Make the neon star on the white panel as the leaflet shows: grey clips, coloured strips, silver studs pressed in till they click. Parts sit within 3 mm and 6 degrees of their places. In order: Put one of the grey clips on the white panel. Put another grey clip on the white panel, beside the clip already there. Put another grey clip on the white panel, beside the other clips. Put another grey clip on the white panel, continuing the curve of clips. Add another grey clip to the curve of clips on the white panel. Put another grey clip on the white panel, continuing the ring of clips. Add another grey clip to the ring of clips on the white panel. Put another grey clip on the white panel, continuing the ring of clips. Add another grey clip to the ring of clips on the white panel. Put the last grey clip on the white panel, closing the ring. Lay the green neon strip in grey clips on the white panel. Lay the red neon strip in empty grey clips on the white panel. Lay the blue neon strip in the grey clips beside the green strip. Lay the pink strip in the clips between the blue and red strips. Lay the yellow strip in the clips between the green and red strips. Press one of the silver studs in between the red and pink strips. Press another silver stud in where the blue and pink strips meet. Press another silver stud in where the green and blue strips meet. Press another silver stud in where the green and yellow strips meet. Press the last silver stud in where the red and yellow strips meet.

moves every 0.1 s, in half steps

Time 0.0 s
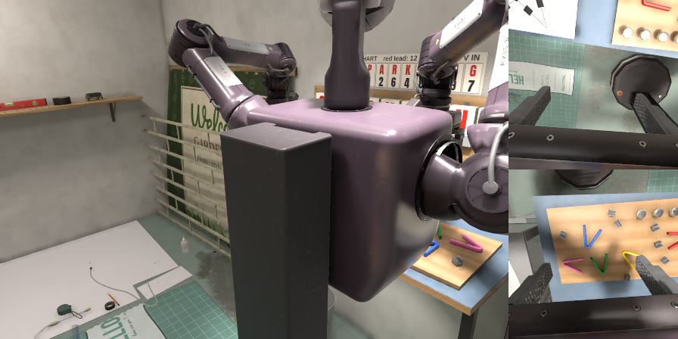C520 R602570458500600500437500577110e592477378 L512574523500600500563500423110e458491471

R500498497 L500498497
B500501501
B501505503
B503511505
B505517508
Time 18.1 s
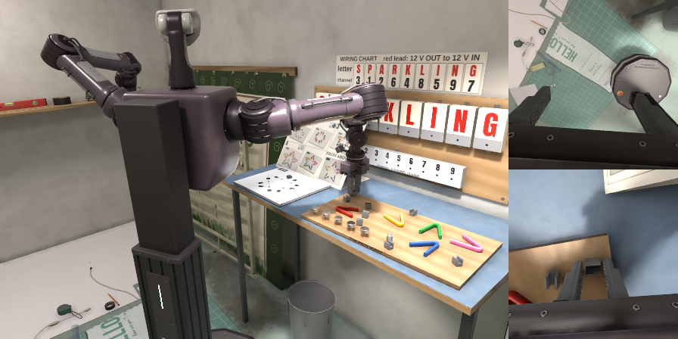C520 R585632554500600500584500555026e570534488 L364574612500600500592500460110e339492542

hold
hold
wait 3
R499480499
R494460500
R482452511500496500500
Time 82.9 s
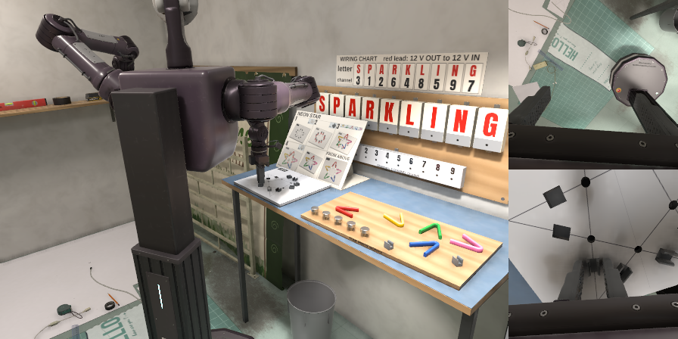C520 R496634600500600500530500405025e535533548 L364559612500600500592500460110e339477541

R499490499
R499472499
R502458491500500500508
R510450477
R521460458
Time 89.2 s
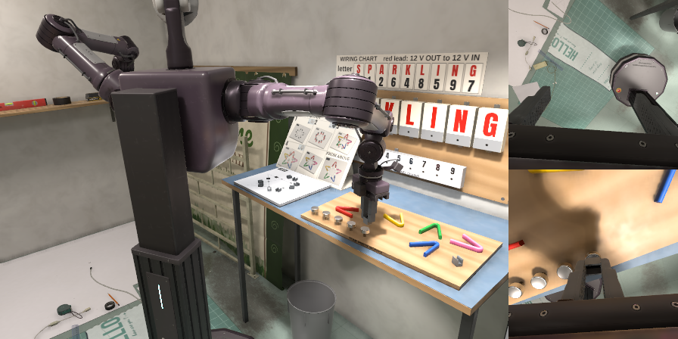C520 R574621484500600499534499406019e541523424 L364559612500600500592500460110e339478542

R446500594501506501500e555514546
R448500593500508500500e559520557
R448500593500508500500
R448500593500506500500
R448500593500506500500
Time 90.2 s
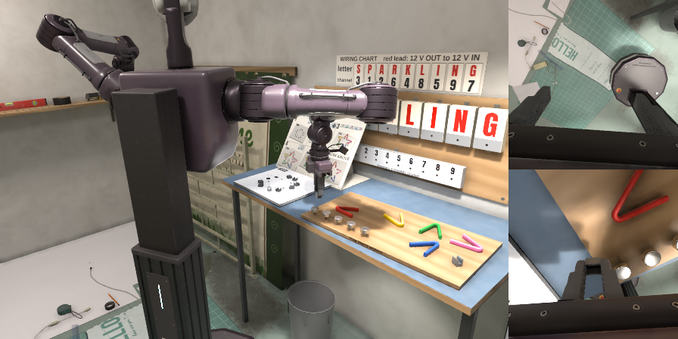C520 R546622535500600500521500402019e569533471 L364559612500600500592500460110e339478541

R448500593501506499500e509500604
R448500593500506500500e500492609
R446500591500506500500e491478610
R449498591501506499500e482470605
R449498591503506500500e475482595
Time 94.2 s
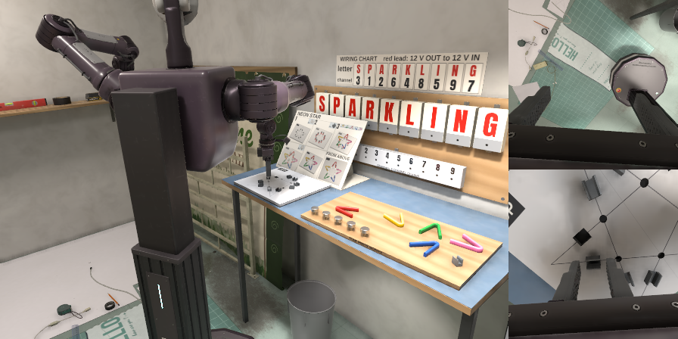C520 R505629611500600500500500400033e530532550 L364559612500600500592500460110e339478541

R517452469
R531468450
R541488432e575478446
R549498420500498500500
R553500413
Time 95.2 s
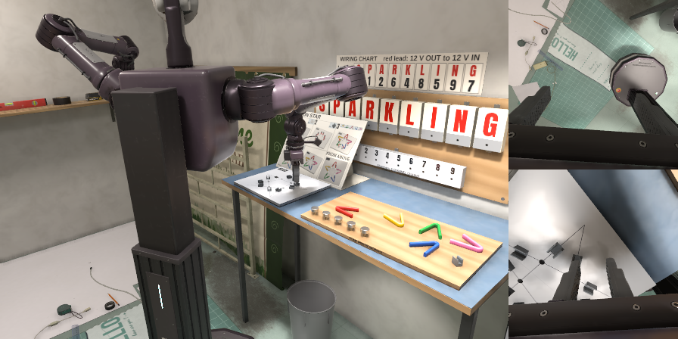C520 R533623569500600500501500400033e564525514 L364559612500600500592500460110e339477541

R555502410497498500500e535496397
R555500410e529504389
R557500409500498500500e520512381
R555500410e510512380
R554502409
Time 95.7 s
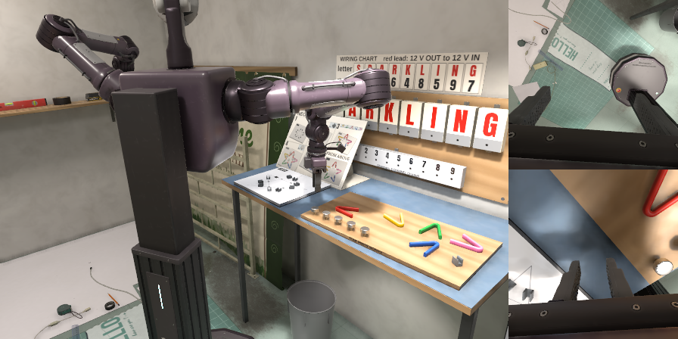C520 R549623545500600501503501400033e570525484 L364558612500600500592500460110e339478541

R557500411499498499500
R555500410
R555500410
R555500410
R555500410500498500500
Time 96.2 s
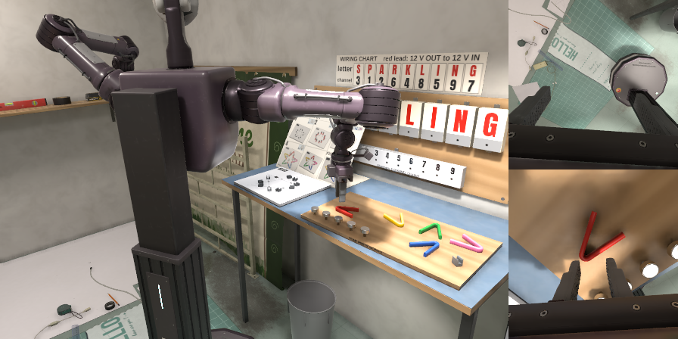C520 R566623520500600500504500400033e564532454 L364559612500600500592500460110e339478542

R555500410e457506419
R555502410e457488430
R555500410e462476443
R557498411e465468455 Le503498500
R558498410499498499500
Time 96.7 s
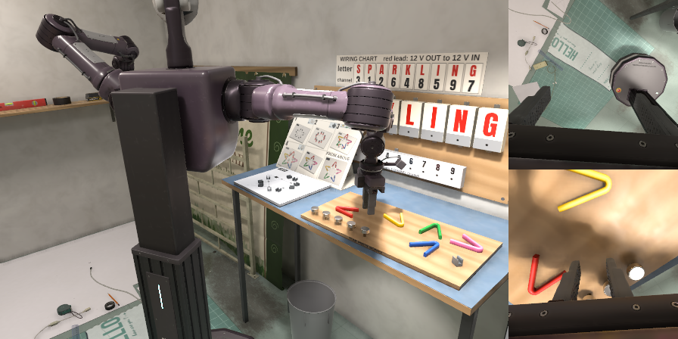C520 R582623495499600500505500400033e552528435 L364559612500600500592500460110e339478542

R557500411
R557500411
R555500410
R554500412501498499500e487496488
R555500410e493498493
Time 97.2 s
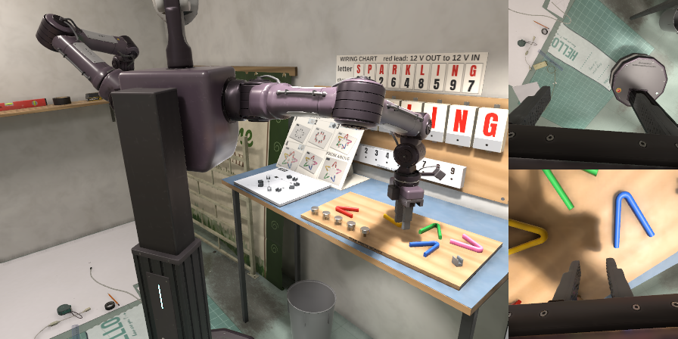C520 R599623470500600500507500400033e545525428 L364559612500600500592500460110e339478542

R555498410e501496501
R555498410e509498508
R554500412499498499500
R549500418
R544500429
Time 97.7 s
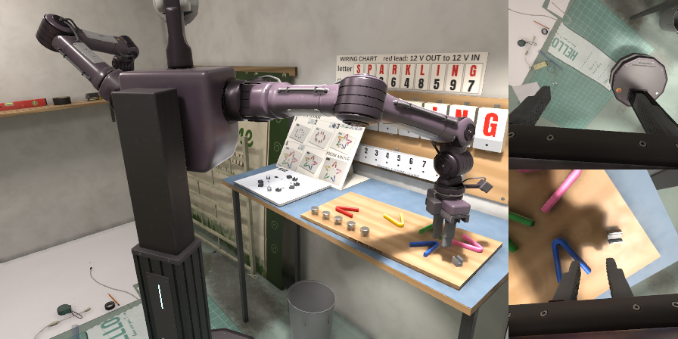C520 R614623446500600500508500400033e546523429 L364559612500600500592500460110e339478542

R532504446500498500500
R522508463
R511512478
R502514491
R497510497
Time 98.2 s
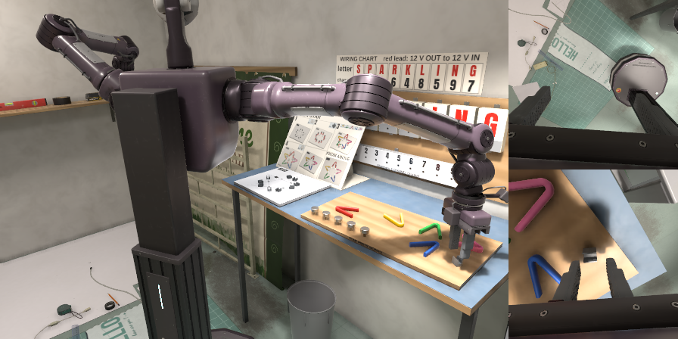C520 R619626439499600500509500400033e550524433 L364559612500600500592500460110e339478542

hold
hold
R498512506500498500500
R501524508500496500500
R502528507500496500500
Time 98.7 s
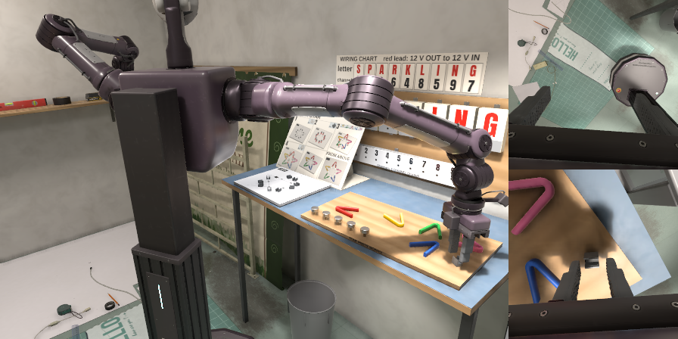C520 R620629440499600500510500401033e552525434 L364559612500600500592500460110e339478542

R500522506
R497512503
hold
hold
R494498500499500499467
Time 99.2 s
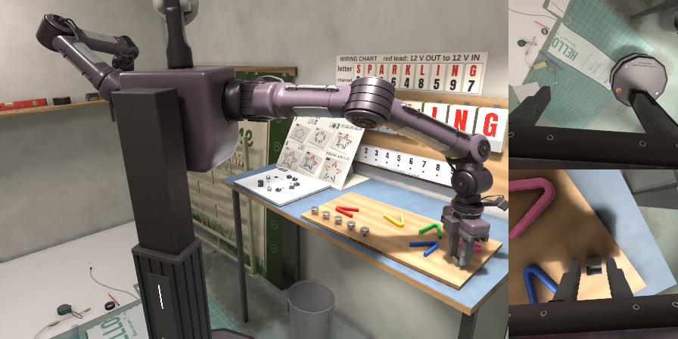C520 R621632441500600500511500401033e553526436 L364559612500600500592500460110e339478542

hold
hold
hold
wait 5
R494500500
R493502502
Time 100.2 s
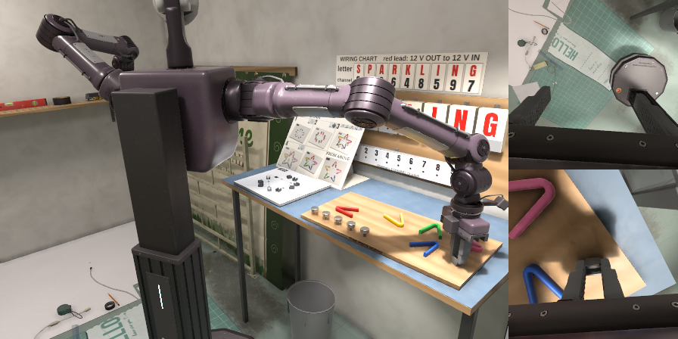C520 R621632441500600499511499401019e553526436 L364559612500600500592500460110e339478542

hold
hold
hold
R494482500e504506504
R492462503e497504497
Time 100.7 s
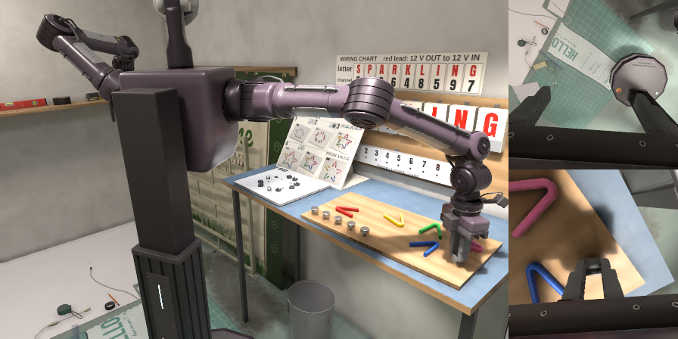C520 R620629441500600499511499401019e552526435 L364559612500600500592500460110e339478542

R484452515503496500500e493492493
R475454531501494501500e491488489
R463472550500494500500
R455490567500494500500
R448500580500494500500
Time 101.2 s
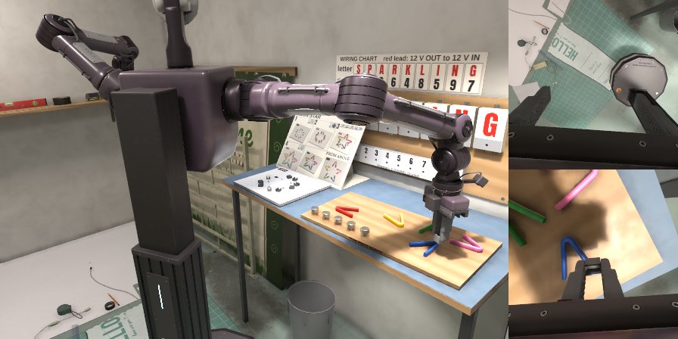C520 R612621454501600500517499401019e547523429 L364559612500600500592500460110e339478542

R444502587501494501500
R442500590500494503500e509508508
R442500590500494500500e512514511
R443500591500492500500e518504516
R443500589501492501500e524492524
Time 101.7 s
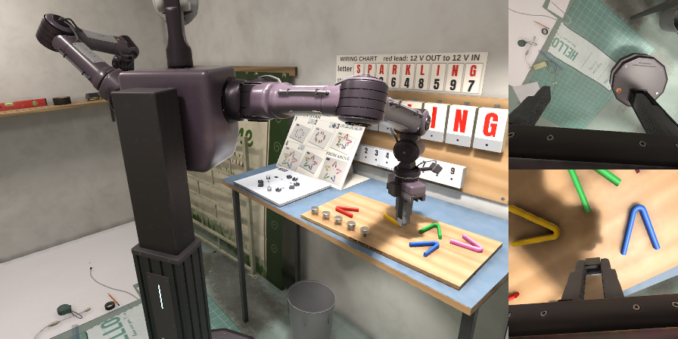C520 R597621479500600500523499403019e548524430 L364558612500600500592500460110e339478542

R442500587501494501500
R442500590500494500500
R442500590500494500500
R443500589500494500500
R443500589501492501500
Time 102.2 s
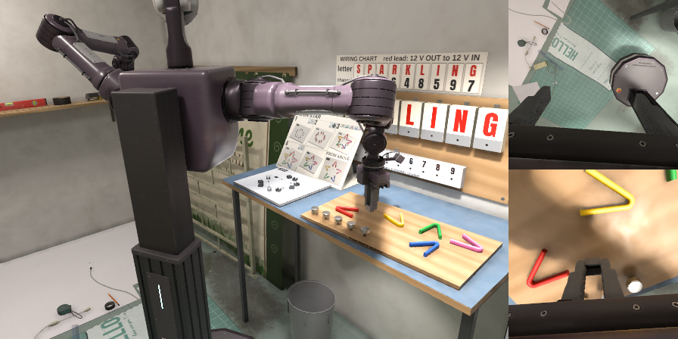C520 R582621504500600500529500404019e556525439 L364559612500600500592500460110e339478542

R443500589501492501500
R443500589500494500500
R443500589500494500500
R440500589500494500500
R442500590500492500500
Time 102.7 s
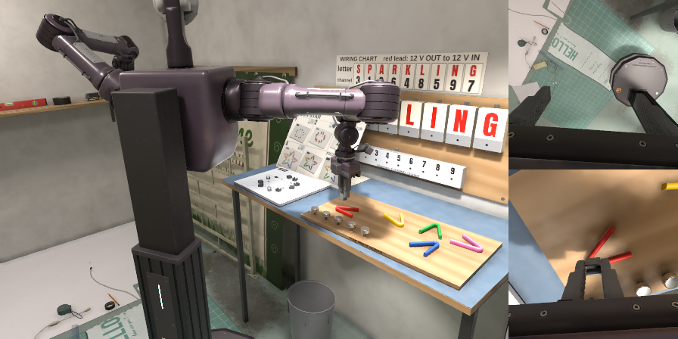C520 R566621529500600500535500406019e566530457 L364559612500600500592500460110e339478542

R443500589500492500500
R443500589500494500500e520512589
R443500589500494500500e513506597
R442500590501494499500e506506596
R440500589501494501500e499500595
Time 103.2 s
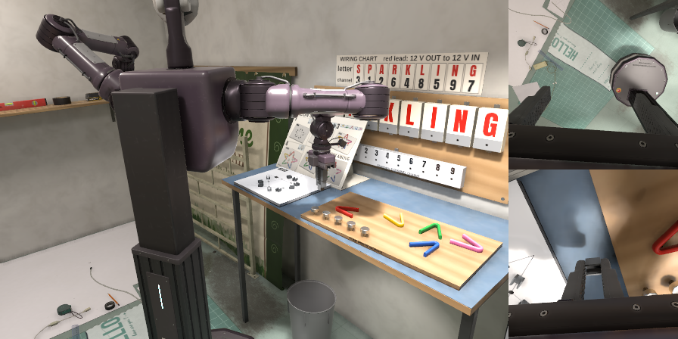C520 R553622551500600499540499408019e570534485 L364559612500600500592500460110e339478542

R443498589501492501500e492482600
R445500590501492499500e485466602
R444500587501494499500e476470596
R444498587500494500500e465478594
R443500589500494500500e460484590
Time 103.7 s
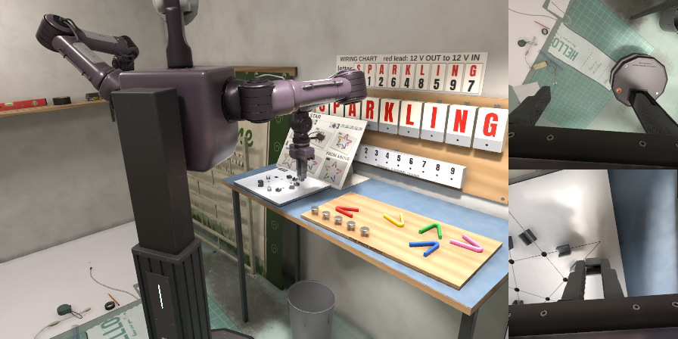C520 R536622578500600499547499412019e564527514 L364559612500600500592500460110e339478541

R443500589503494500500e451494585
R443500589503494500500
R443500589500492500500e442496577
R444500587500492500500e428488578
R448504583501494499500
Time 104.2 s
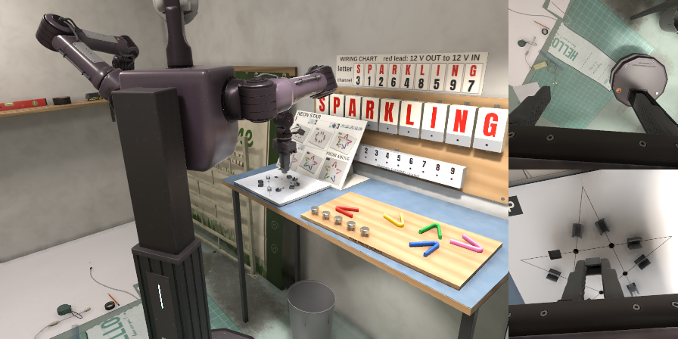C520 R521622603500600499552499415019e547525539 L364559612500600500591500460110e339477541

R452508572501494499500
R462516555503494500500
R475524537503494500500
R486524519501494501500
R492520509500494500500
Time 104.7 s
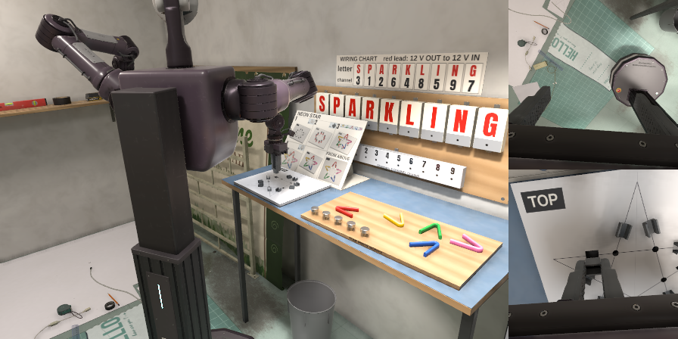C520 R514627614500600500557500418019e532529549 L364559612500600500592500460110e339478541

hold
R497504500
R499500499
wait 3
R499500499
hold
R499500499
R499500499
hold
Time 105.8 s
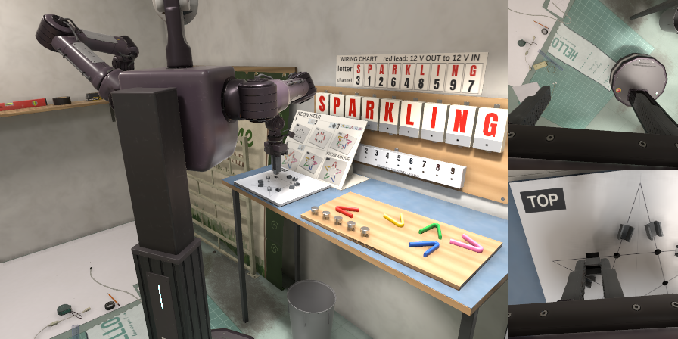C520 R514628615500600500558500418019e532530550 L364559612500600500592500460110e339478541

hold
R497508500
R497516500500498500500
R497518500
R499518499
R499516499
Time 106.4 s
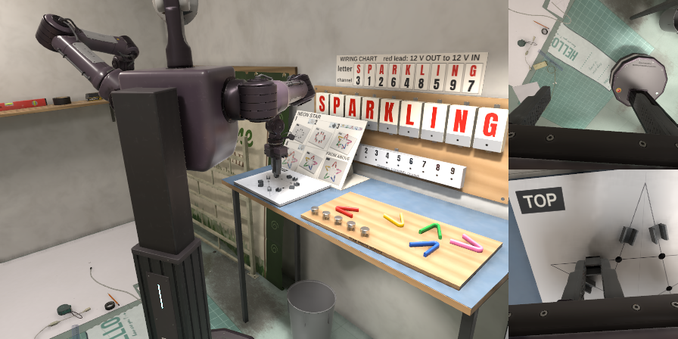C520 R514631615500600500559500419019e531532550 L364559612500600500592500460110e339478541

R497514500
R497514500
R499512499
R499508499
hold
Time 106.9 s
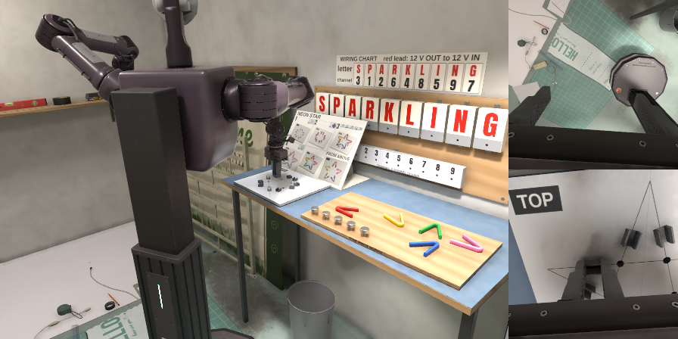C520 R514634615500600500559500419019e530534550 L364559612500600500592500460110e339477541

hold
R499504499500500500510
hold
hold
hold
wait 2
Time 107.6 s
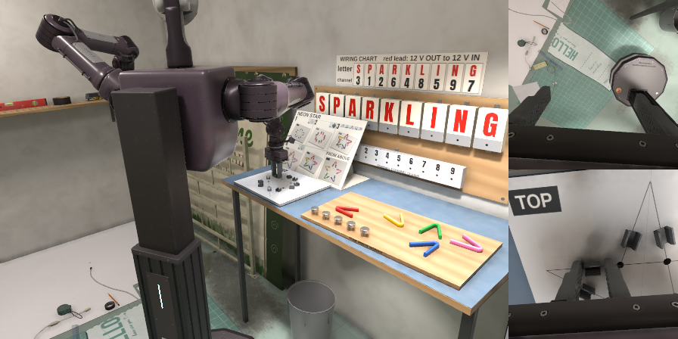C520 R515635615500600500559500419029e530534550 L364559612500600500591500460110e339478541

R496496499
R496480499
R498462496500500500518
R509452487
R522450472499498499500
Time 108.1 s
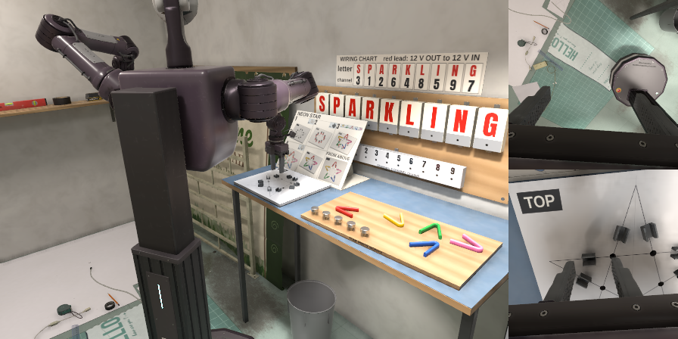C520 R516626613500600500559500419047e533529549 L364559612500600500592500460110e339478541

R537468455500496500500
R549488439500496500500
R561498425500496500500e575482433
R566500419
R567500418500498500500
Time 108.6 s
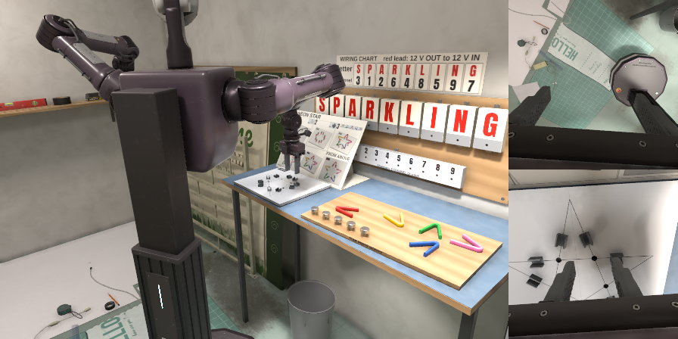C520 R532623594500600501561500421047e552524533 L364559612500600500592500460110e339478541

R567500418499496499500
R567502418499496499500
R567500418499496501500
R569500416
R569500416499498499500e533492409
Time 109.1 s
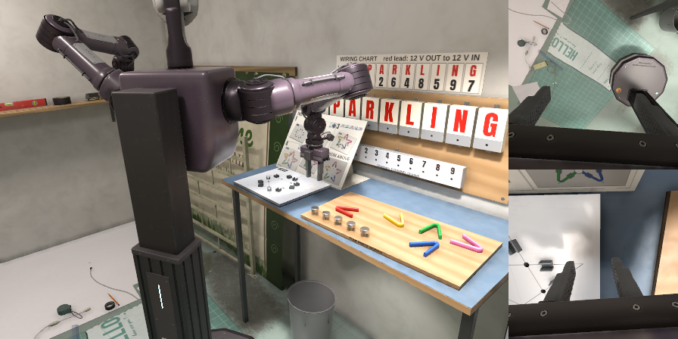C520 R552623571499600500564500423047e566522510 L364559612500600500592500460110e339478541

R569500416499496499500
R567500418
R567502418500498500500
R569500419500496500500
R567500418
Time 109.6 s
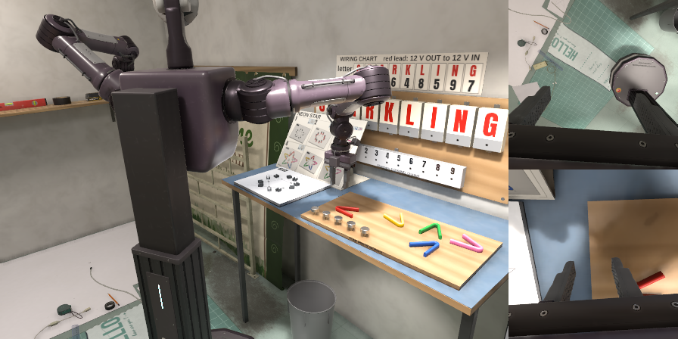C520 R570623551499600500566500425047e570523485 L364559612500600500592500460110e339478541

R567500418499498499500
R567500418499496499500
R567498418
R569500416500498500500
R569500416500496500500
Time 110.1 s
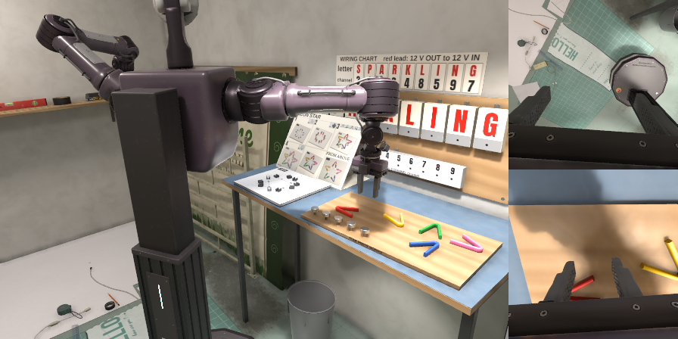C520 R591623526499600500569500427047e568529463 L364559612500600500592500460110e339478541

R569500419
R567500418499496499500
R567498418
R567498418500498497500
R567500418501496499500
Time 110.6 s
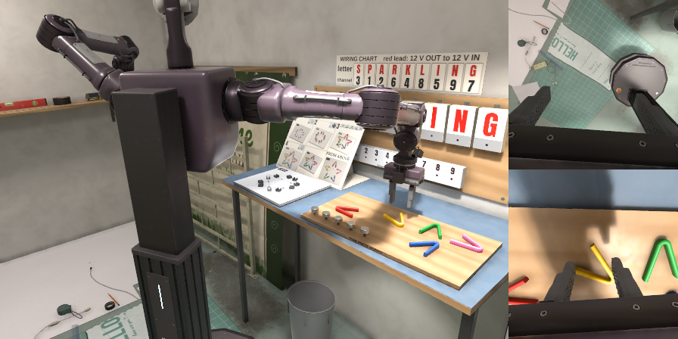C520 R611623504500600500571500430047e564532452 L364559612500600500592500460110e339478542

R566500419500496500500
R561498425
R553500434499496499500
R539504449
R525510466499496499500
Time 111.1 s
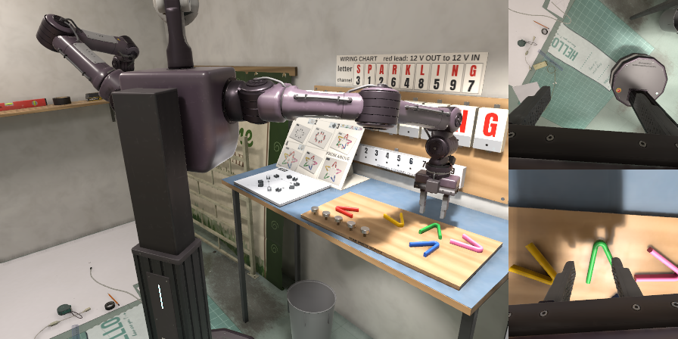C520 R626624486500600500573500432047e564532453 L364559612500600500592500460110e339478542

R513516479
R504516490501498499500
R497508497501498499500
hold
hold
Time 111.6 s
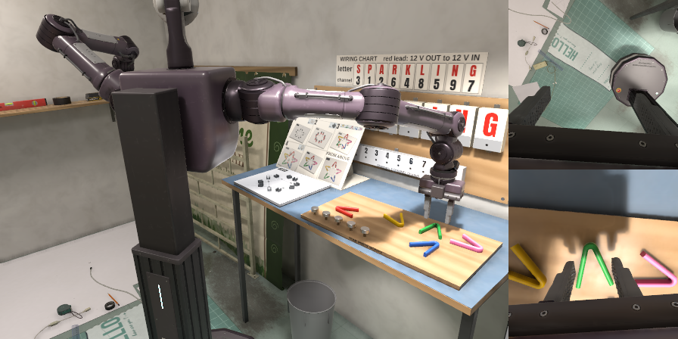C520 R628627484500600500575500433047e564532454 L364559612500600500592500460110e339478542

R495512503e510486528 Le499490501
R496524507500498500500
R496526507
R496524502500498500500
R494520500
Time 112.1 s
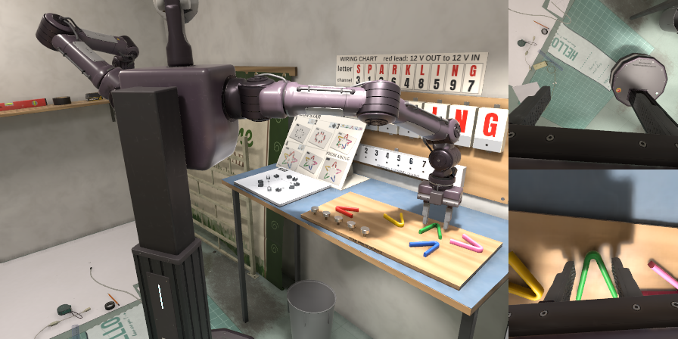C520 R629633486500600500576500435047e566530458 L364559612500600500591500460110e339477542

R496514499
R496506499
R494500500
hold
R494498498500500500480
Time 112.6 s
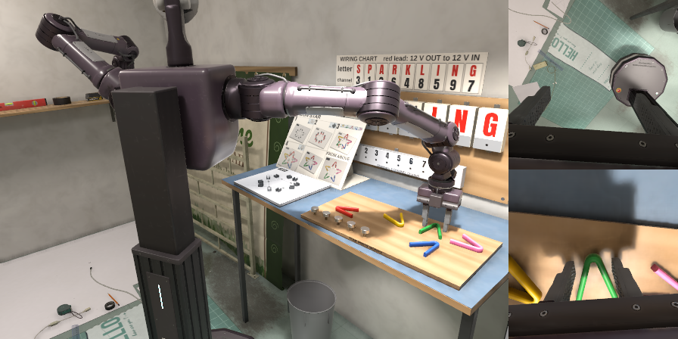C520 R629634486500600500576500435047e566530459 L364559612500600500592500460110e339477542

hold
hold
hold
R494498500
hold
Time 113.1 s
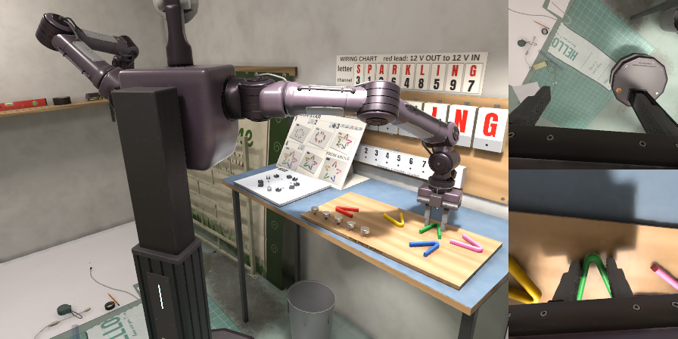C520 R629635486500600500576500435033e567530459 L364559612500600500592500460110e339477542

hold
hold
R496498499500500500492
hold
R494488498
R494468498500502500504
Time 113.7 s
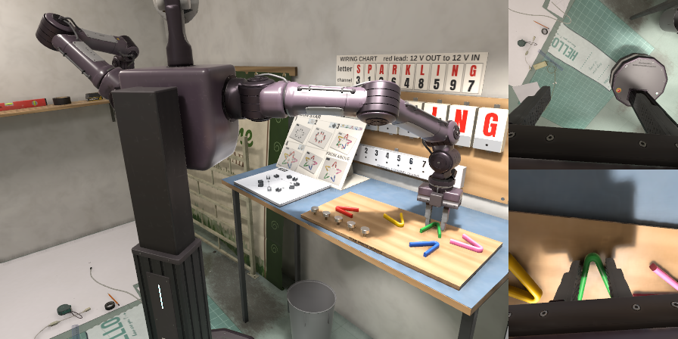C520 R629633486500600500576500435031e566530459 L364559612500600500592500460110e339477542

R488454505500496500500
R474452514500484500500
R456462528500474500500
R439482542500468500500
R427496553500466500500
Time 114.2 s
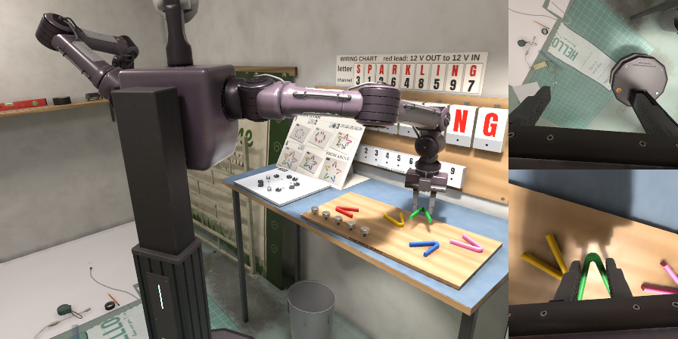C520 R619624494501600500588499452032e563531451 L364559612500600500592500460110e339477542

R419500559499464501500
R414500561499464501500
R415500563501464501500
R415500563501464501500
R416500562501466501500
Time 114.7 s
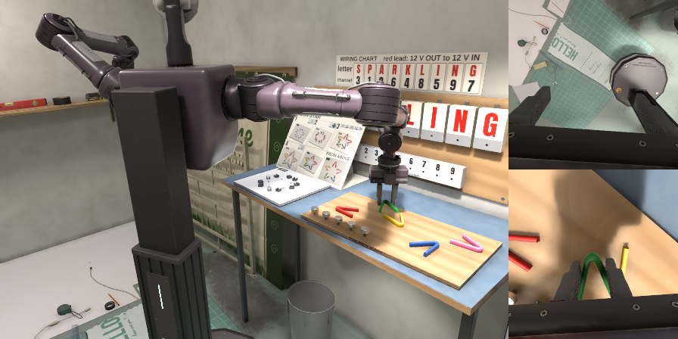C520 R596624511500600500599500485032e563530450 L364559612500600500592500460110e339477542

R417500563500466500500
R417500563500464500500
R416500565501464501500
R416500562501466501500
R416498562500464500500
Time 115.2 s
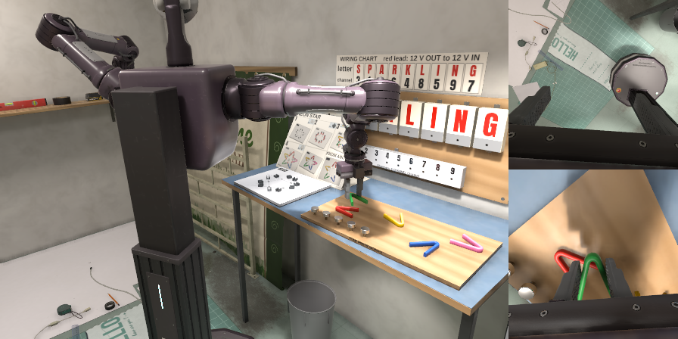C520 R574624529500600500598500518032e567529459 L364559612500600500592500460110e339477542

R417498563500464500500
R417500563500466500500e517490568 Le501498499
R417500563500466500500
R417498563500464500500
R414500561499464501500
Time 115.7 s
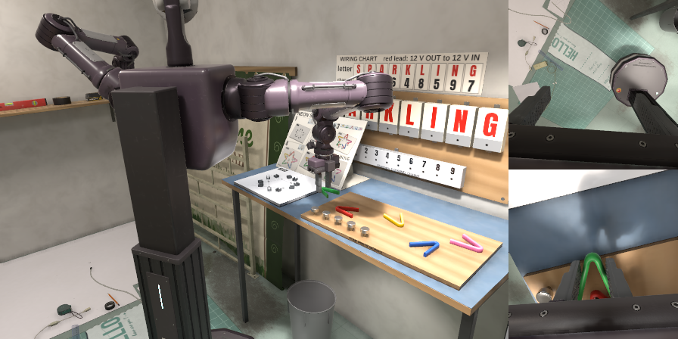C520 R552624546501600499586500551032e571527481 L364559612500600500592500460110e339477542

R416500562501464501500
R417500563501464501500e491494586
R419500562500466500500e484490590
R417500563500466500500
R417500563500464500500
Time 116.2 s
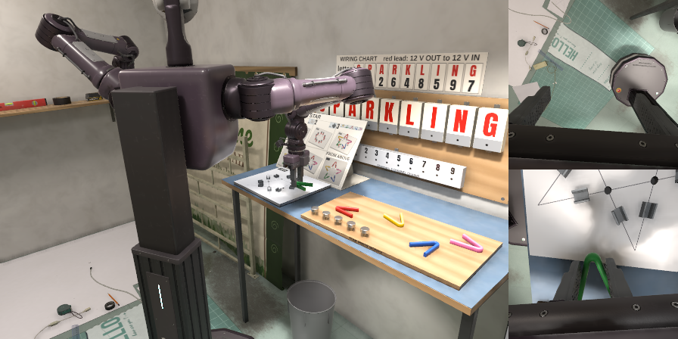C520 R529624564500600499564500577032e567526507 L364559612500600500592500460110e338477542

R417500563500464500500
R417500560501466501500
R417500560501466501500
R419500562500464500500
R417500563500464500500
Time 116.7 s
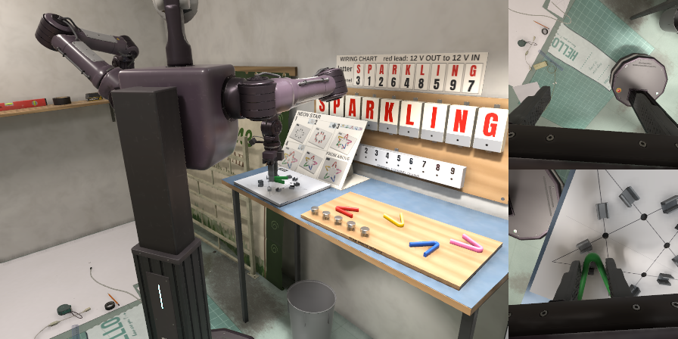C520 R507624581500600499535501594032e553526532 L364559612500600500592500460110e338477542

R420500560500464500500
R424500556503464500500
R438508546503468500500
R455520533500472500500
R471526520500478500500
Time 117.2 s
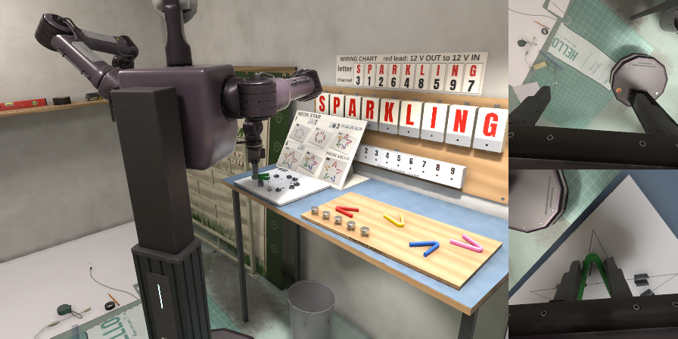C520 R490627594500600499505501600032e537528547 L364559612500600500592500460110e338477542

R485522511501488501500
R492514503501494501500
hold
hold
hold
R496510499
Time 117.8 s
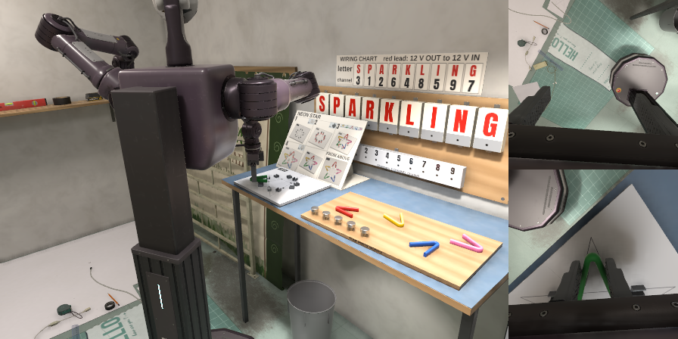C520 R489629595499600500500500600032e535529548 L364559612500600500592500460110e338477542

R496516499
R496518499
R496516499
R497516497
R499514499
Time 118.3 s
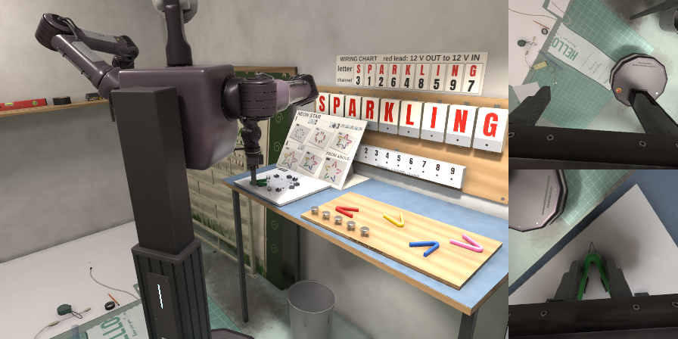C520 R489634595499600500500500600032e534532548 L364559612500600500592500460110e338477542

hold
R499504499
hold
hold
R497500500
